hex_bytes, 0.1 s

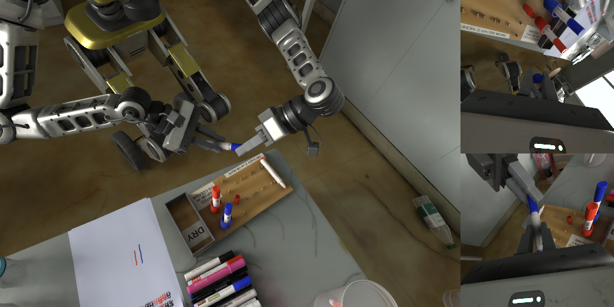R -8 498 340, 85 51 -10, -26 25 -93, 17. L 54 484 317, -70 70 -14, -46 -59 -67, 18. Base. Camera 670, 4 85 53, 100 -4 0

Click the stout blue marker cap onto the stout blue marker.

80C80280D800800800FF9800800800800800800FEE800800800
